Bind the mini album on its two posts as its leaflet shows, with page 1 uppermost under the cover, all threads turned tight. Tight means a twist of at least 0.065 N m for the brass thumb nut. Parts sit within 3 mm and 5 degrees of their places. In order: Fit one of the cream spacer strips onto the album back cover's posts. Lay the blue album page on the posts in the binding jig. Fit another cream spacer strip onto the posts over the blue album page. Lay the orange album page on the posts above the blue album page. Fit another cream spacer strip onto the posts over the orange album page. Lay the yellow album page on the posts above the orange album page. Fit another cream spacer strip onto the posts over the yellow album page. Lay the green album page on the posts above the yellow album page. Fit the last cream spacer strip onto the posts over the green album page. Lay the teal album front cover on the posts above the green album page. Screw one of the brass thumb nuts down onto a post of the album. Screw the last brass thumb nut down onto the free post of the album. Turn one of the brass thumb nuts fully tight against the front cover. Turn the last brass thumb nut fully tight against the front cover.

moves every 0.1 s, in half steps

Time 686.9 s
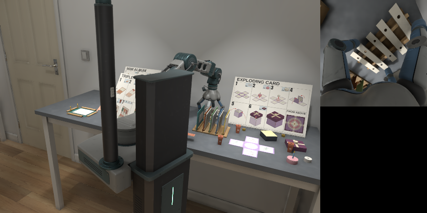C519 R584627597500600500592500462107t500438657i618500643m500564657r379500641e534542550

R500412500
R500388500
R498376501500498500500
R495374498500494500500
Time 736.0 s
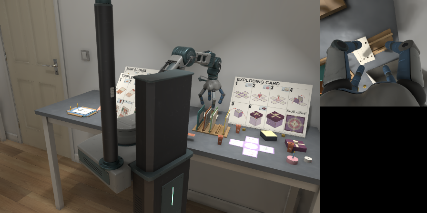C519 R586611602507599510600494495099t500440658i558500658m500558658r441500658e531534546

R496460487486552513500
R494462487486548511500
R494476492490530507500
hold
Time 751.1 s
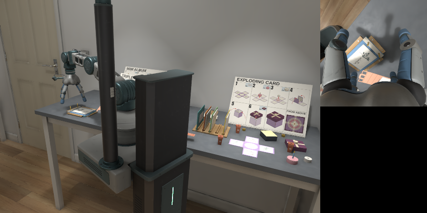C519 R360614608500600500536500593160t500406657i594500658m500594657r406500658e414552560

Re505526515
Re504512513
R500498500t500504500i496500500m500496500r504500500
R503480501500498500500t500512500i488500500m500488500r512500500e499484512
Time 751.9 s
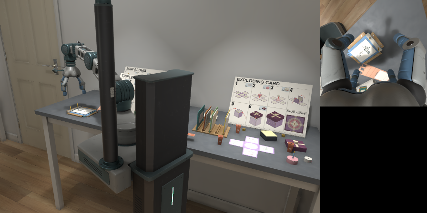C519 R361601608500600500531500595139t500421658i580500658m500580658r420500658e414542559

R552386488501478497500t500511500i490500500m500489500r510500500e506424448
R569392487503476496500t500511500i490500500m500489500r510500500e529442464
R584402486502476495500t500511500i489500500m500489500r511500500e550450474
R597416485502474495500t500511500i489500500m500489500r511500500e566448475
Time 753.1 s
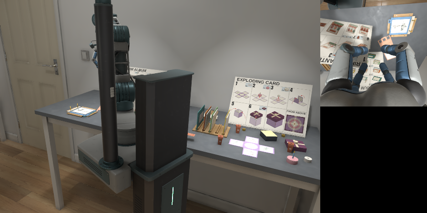C519 R424557591507600506466497594049t500468658i538500658m500537658r462500658e453510529

R619490447497464495500t500510500i488500500m500488500r512500500
R616494442497464495500t500505500i488500500m500488500r512500500
R612496437497464495500t500503500i495500500m500495500r505500500e567504423
R608500430497462495500i495500500m500495500r506500500e567510419
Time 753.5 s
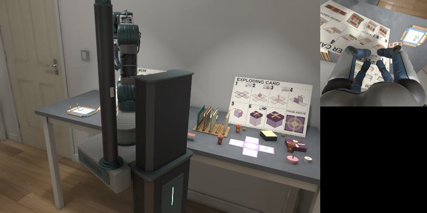C519 R448556578508599507442499582028t500477657i525500658m500524658r475500658e467510513

R609502426497462495500t500502499i497500499m500498499r503500499e565516413
R604504421497462495500t500501500i497500500m500498500r503500500e563522410
R601506420497462495500t500502500i498500499m500498499r502500499e567528408
R602508418497462495500t500501500e569530409
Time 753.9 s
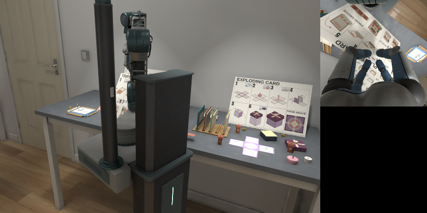C519 R470556562509599509422501562024t500479657i523500657m500522657r478500657e480514493

R602508418497464495500t500499500i499500500m500500501r501500500e568530410
R602510422497464495500m500500501e560526413
R604512426498464496500e558516417
R608514435498464496500e539502424
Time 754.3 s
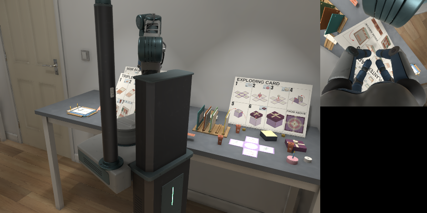C519 R489559547510599511409504542024t500478657i522500657m500521658r479500657e494520473

R615516445498466496500
R620516462498468496500
R623516479498468496500
R626514495498468496500t500501500e439488558
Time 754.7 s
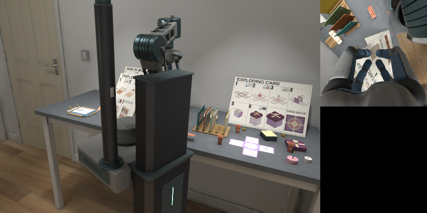C519 R513562536508599512402506518024t500478657i522500657m500521658r479500657e490517467

R627514510500470496500e453488582
R626516522500470496500e472484602
R625518529499472494500e497482606
R621524535501474493500
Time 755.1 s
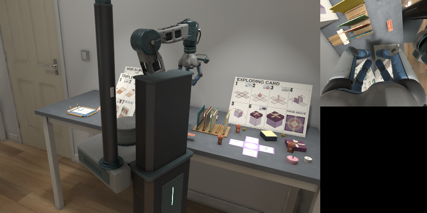C519 R543567540506599513401507492023t500479657i522500657m500521658r479500657e488512486

R617530539501476493500
R612540544501478493500
R605556547501480493500
R588574544501482493500
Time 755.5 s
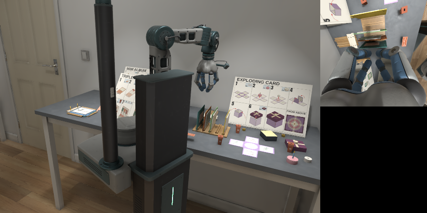C519 R566576548505599515404509475023t500479657i522500657m500521658r479500657e503510499

R569588538501482493500
R543584526500488496500
R520568515500494496500
R505540506
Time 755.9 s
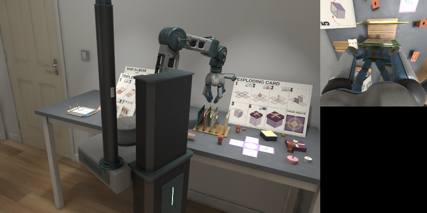C519 R577592553506599515407510466023t500479657i522500657m500521658r479500657e514511506

R499514503
hold
hold
R493514503500500500500
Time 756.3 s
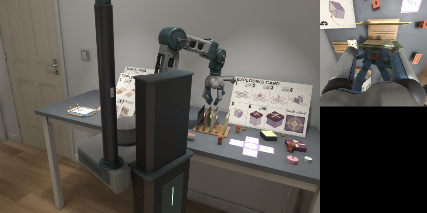C519 R577595553507599516407512466023t500479657i522500657m500521658r479500657e514511506

R484532508
R481550511500498500500
R485558510
R489554505
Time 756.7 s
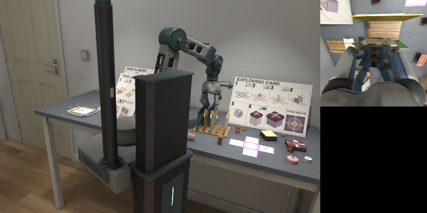C519 R574605555507599516407512465023t500479657i522500657m500521658r479500657e515511508

R495538503
R498520501
hold
hold
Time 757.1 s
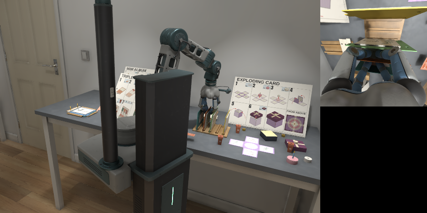C519 R573610556507599515407512465023t500479657i520500657m500521658r479500657e516512510

Rt500505500i497500501m500494500r504500500
hold
Rt500505500i497500501m500494500r505500500
Rt500505500i496500500m500494499r505500500
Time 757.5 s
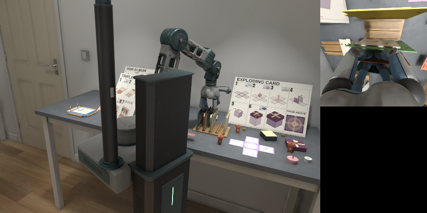C519 R573610556507599515407512465014t500484658i517500658m500516658r483500657e516512510

Rt500499500i495500500m500499499r505500500
Rt500501500i499500500m500497499r501500500
Rt500503498i497500498m500494497r503500498
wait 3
R500472500
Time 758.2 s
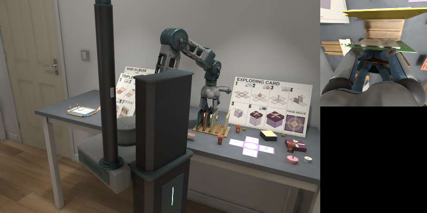C519 R573610556507599516407512465012t500485657i515500657m500515658r485500657e516512510

R500440500m500495498
R496408502
R489386505501500502500
R471380518504500503500
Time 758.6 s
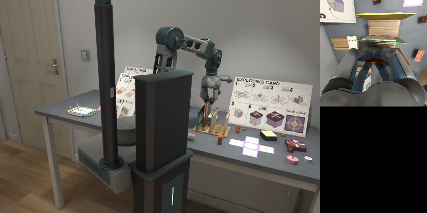C519 R572592556507598516407512465011t500485657i516500657m500515658r484500657e510510506

R452386530505500506500
R432402544509500509500
R418420555512500512500e501498493
R405440561516498515500e511500495
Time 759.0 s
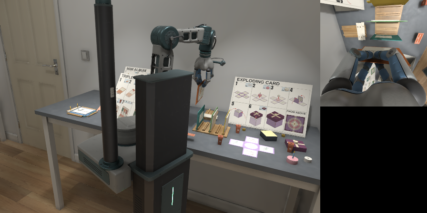C519 R559571565503597522407511466011t500485657i516500657m500515658r484500657e506510504

R398458565517498516500e512500501
R393472569518500520500
R391478574522500523500
R391484574525498524500
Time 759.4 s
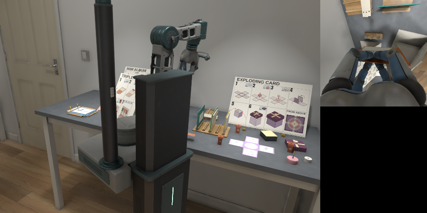C519 R538563580492593535406505467011t500485657i516500657m500515658r484500657e505510505

R392486576525498524500
R391486579524500522500
R391486579523500520500
R393484578522498518500
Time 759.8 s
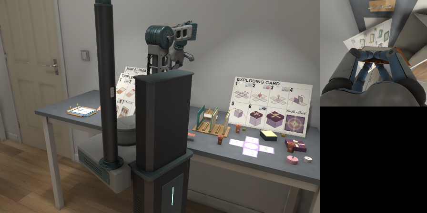C519 R515560597479584550406497466011t500485657i516500657m500515658r484500657e499509506

R394482580523496516500
R394482580527492509500
R392480576529488501500
R387480570532484493500
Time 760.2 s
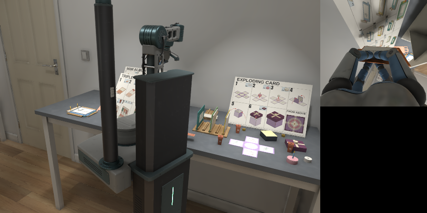C519 R493555614471573562408497460011t500485657i516500657m500515658r484500657e492510509

R385480564532482489500
R380482555530484483500
R375484545527484478500
R368488530524482471500e454504493
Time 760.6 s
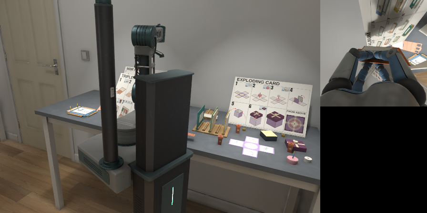C519 R472552625470563571414514451011t500485657i516500657m500515658r484500657e482510509

R366492518521482465500
R366496502519482462500
R363502488515480457500
R364506476513478454500
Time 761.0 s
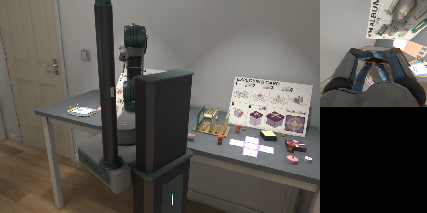C519 R445550628475560576428542444011t500485657i516500657m500515658r484500657e472511508

R369512468510478451500
R372518460507478450500
R374524454504478449500
R377532452503476447500
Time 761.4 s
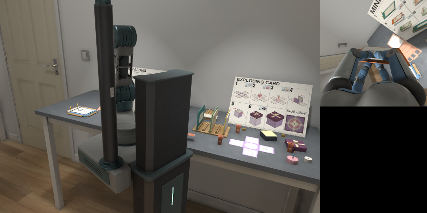C519 R414554620485563576462567437011t500485657i516500657m500515658r484500657e459510509

R381540451502476448500
R385550451500476449500
R392558450499476452500
R401570452499476456500
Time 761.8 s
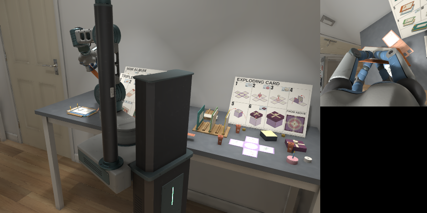C519 R390564610496567574501574433011t500485657i516500657m500515658r484500657e439510513

R411584454499476461500i496500498r504500498
R423598459500478462500
R434608465500478467500
R452616474503482474500
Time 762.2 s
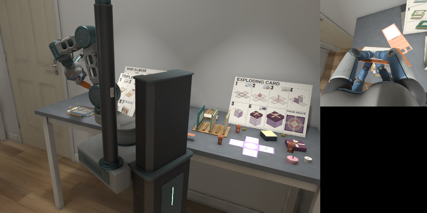C519 R373584602503568573533569435011t500485657i515500657m500515658r485500657e420513516

R471616481504484480500
R483596488503488488500
R493570495
R499536498
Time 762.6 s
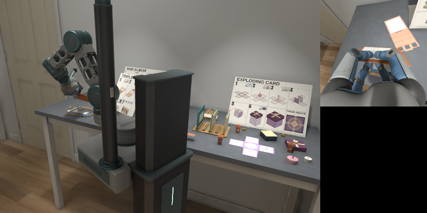C519 R369605599503566575545566440011t500485657i515500657m500515658r485500657e407518519

R502512499
hold
hold
R500498500499500498500
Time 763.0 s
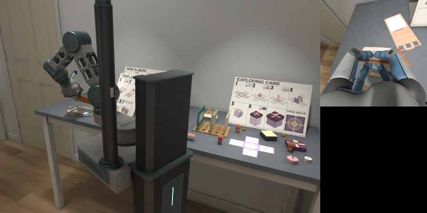C519 R369606599503566575545566440011t500485657i515500657m500515658r485500657e407518519

hold
R500500500
R501510502
R499526503500502500500
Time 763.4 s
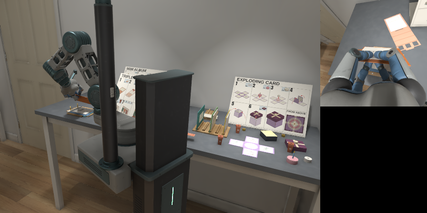C519 R369606599504566575545566440011t500485657i515500657m500515658r485500657e406518519

R499534503t500501500m500496499r503499499
R500528500i497499499
R500522496i497499499
R495520489t500502499
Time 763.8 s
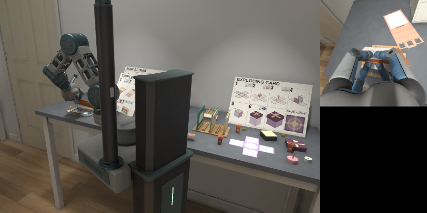C519 R369613599504566575544566439012t500484658i516500657m500515658r484500657e403521521

R490522483
R490524483
R491522486t500501500i499500499m500498499r501500499
R494518492t500500501i501500500m500499500r501500500
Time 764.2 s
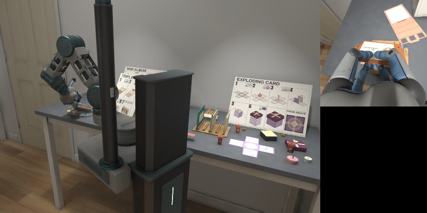C519 R367617596504566575545566439012t500485657i515500657m500515659r484500658e398523520

R495518494t500497500i503500500m500502500r498500500
R493518495t500495499i505500500m500504499r496500499
R491520495t500498500i501500500m500500499r500500499
R491518495t500498500i502500500m500502499r498500499
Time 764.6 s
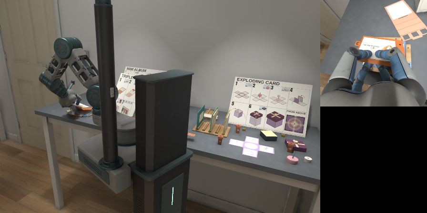C519 R365622595505566575545566439019t500481657i519500657m500519659r481500657e395525520

R493516495t500488500i513500500m500514499r488500500
R494514492498500501500t500480500i520500500m500520498r481500500
R493508490t500487500i513500500m500512498r488500500
R494502487t500492500i509500500m500509499r491500500
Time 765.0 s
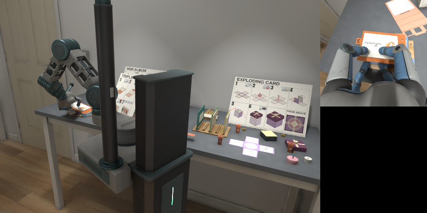C519 R364624593504567574544566439051t500464658i534500657m500535657r466500658e393527519

R493500486m500503500
R492500484t500499500i502500500
R495488485497504504500t500489500i511500500m500511500r489500500
R498466487489508510500t500478500i522500500m500522500r477500500
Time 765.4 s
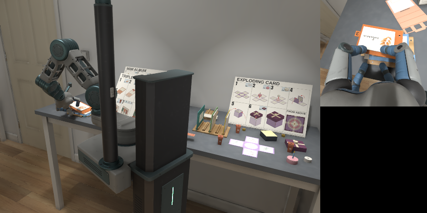C519 R362624590504567574543566438060t500460658i539500658m500540657r461500658e393526517

R503454496477516518500t500475500i525500500m500525500r475500500
R510458511466526525500
R513470523458534527500
R514478529455538526500
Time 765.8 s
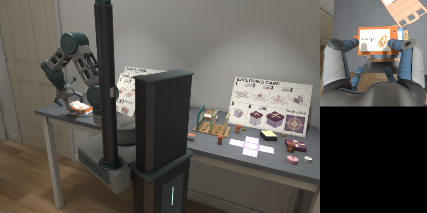C519 R363616591504582557520555419108t500436658i563500658m500563657r437500658e405519521

R516486532456540523500
R516492534457542521500
R516496534456542519500
R517498536456542515500
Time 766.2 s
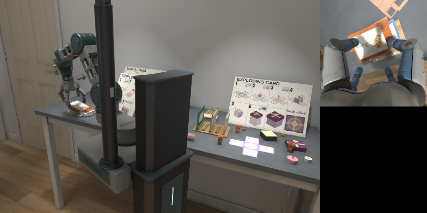C519 R366614595503595532491532406110t500435658i564500658m500564657r436500658e411521533

R518500538459542511500
R519504540461538507500
R516504532471528505500
R510502517486514502500
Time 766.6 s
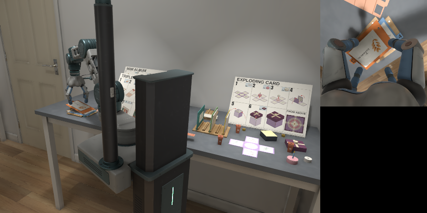C519 R370614602501600503462503407110t500435658i564500658m500564657r436500658e413529547

hold
R500500500
hold
hold
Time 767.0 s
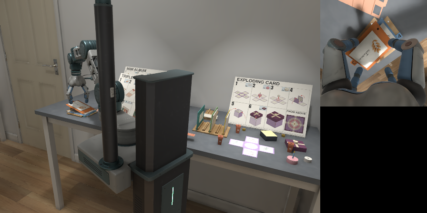C519 R371614603500600500459500409110t500435658i564500658m500564657r436500658e413529549

hold
Rt500499500i504500500m500502500r496500500
Rt500492502i514500500m500509502r486500500
Rt500482502i539500494m500519502r461500494
